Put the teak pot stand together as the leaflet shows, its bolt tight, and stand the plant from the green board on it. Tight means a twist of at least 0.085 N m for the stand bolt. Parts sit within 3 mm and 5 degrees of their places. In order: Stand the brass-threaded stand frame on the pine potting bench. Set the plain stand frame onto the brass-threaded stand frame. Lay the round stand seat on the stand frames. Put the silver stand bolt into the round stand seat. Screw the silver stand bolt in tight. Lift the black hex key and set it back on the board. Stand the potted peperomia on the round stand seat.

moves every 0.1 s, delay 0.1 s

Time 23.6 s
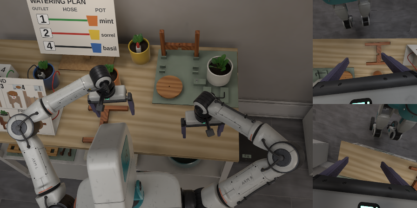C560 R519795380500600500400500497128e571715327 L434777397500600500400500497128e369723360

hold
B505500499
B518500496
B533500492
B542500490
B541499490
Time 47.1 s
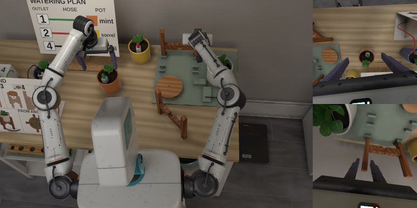C560 R523793507507572569400500509042e544741390 L412777455500600500400500500128e380731390

hold
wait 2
R500500500500500500460
R500500500500500500460
R500500500500500500460
hold
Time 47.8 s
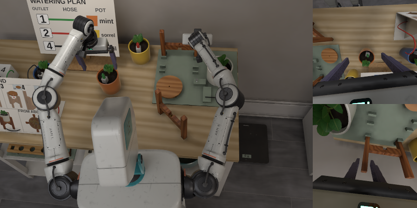C560 R523795508507572569400500509042e543742391 L412777455500600500400500500128e380731390

R500500500500500500478
hold
R500499500
R500493500
R500486500e498493498
R500482500e497491498
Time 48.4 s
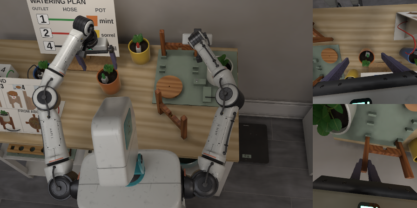C560 R523794508507572569400501509022e543742391 L412777455500600500400500500128e380731390

R500483500501500501500
R500489500
hold
hold
hold
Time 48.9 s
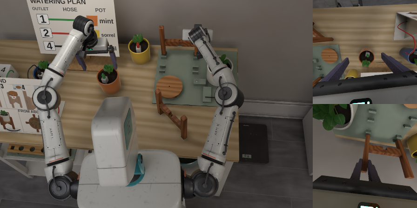C560 R523788508507572569400500509022e542739390 L412777455500600500400500500128e380731390

R498485490500498501500
R495471479499495501500
R492462469499493501500
R491464462499492500500e526476473
R490466457499491500500e526477470
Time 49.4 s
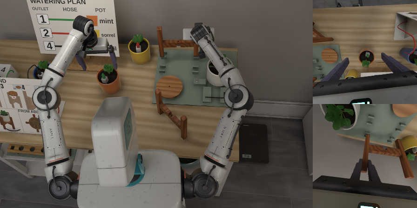C560 R521775498501573569400500501021e548733385 L412777455500600500400500500128e380731390

R490467455498491501500e525482470
R490468455498492501500
R490469454499492501500
R490470453499491500500
R489470453499491500500e516492473
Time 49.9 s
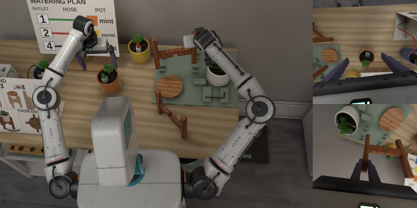C560 R516758474490574567401500485021e562724369 L412777455500600500400500500128e380730390

R489470453499491501500e514493474
R489471453499492501500e514496475
R489473452499492501500e513498477
R489475451500491501500e512499477
R489480450500491501500
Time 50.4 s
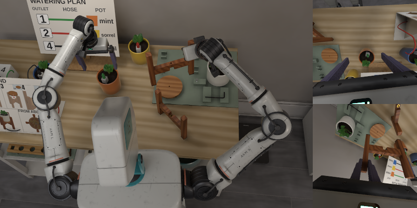C560 R511742448480574564405500469021e571721355 L412777455500600500400500500128e380731390

R490487451500492501500
R491500461499493501500
R493515472499494501500
R496533485500493500500e515519491
R498546494500492500500e516524492
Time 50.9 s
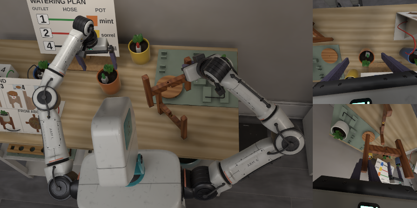C560 R507743427471574561410500456021e579725345 L412777455500600500400500500128e380731390

R498552498500491501500
R498554499500491502500
R498555499500492501500
R499553498500492501500
R499545498500493501500
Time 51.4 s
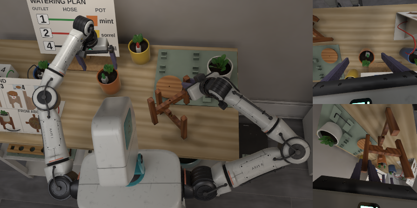C560 R506772426461573557418501443021e587741342 L412777455500600500400500500128e380730390

R499535499500495501500e505514494
R499522499500497501500
R500509500
R500503500
R500501500
